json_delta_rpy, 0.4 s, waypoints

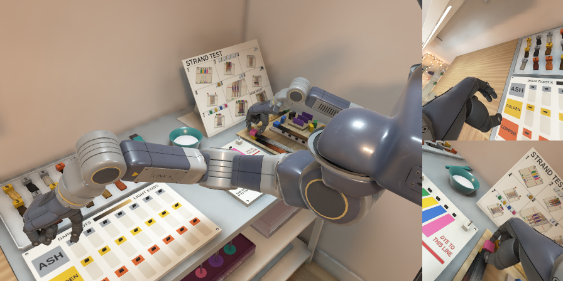R 573 -230 47, 10 -2 -100, 98 19 9, 13, tips 15 27 125, 15 66 126, 6 43 74, -10 40 66, -22 39 59. L 454 526 171, 0 0 -100, -71 -71 0, 34, tips 15 -23 124, 24 -71 125, 6 -71 125, -10 -40 66, -22 -39 60. Base. Camera -43 627 692, 58 -59 -56, -70 -72 3

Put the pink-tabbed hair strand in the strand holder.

{"right": {"position": {"x": 0.2, "y": -0.5, "z": -2.3}, "grip": 0.05, "thumb": {"thumb_x": 0.0, "thumb_y": 7.2, "thumb_z": -0.1}, "index": {"index_x": 0.0, "index_y": -2.0, "index_z": -1.0}, "middle": {"middle_x": -0.1, "middle_y": 0.1, "middle_z": -0.2}, "ring": {"ring_x": 0.0, "ring_y": 0.0, "ring_z": 0.1}, "little": {"little_x": 0.2, "little_y": 0.0, "little_z": 0.1}}, "left": {"position": {"x": 0.7, "y": -0.2, "z": -0.1}, "thumb": {"thumb_x": 0.2, "thumb_y": 0.1, "thumb_z": 0.0}, "index": {"index_x": 0.0, "index_y": -0.2, "index_z": 0.0}, "middle": {"middle_x": 0.0, "middle_y": -0.2, "middle_z": 0.1}, "ring": {"ring_x": 0.0, "ring_y": 0.0, "ring_z": -0.1}, "little": {"little_x": 0.7, "little_y": 0.0, "little_z": -0.2}}, "base": {"forward": -0.1, "left": 0.0, "turn_left": 0.0}}
